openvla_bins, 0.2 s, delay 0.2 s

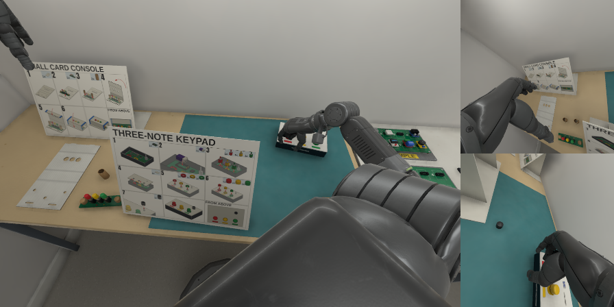R 221 -34 728, 1 60 80, -80 -47 36, 27, tips 15 18 124, 15 76 125, 6 43 74, -10 40 66, -21 39 59. L -400 -201 376, -1 61 80, 57 65 -49, 96, tips 15 12 123, 21 -106 124, 4 -106 125, -13 -107 122, -28 -104 102. Base. Head -35 52. Camera 644, 0 -61 -79

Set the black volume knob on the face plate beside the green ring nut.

97 140 123 128 113 107 72 128 128 128 128 128 128 128 128 128 128 128 128 128 128 128 128 128 128 128 128 128 255 128 128 128 128 128 128 128 128 128 128 128 128 128 128 128 128 128 128 128 128
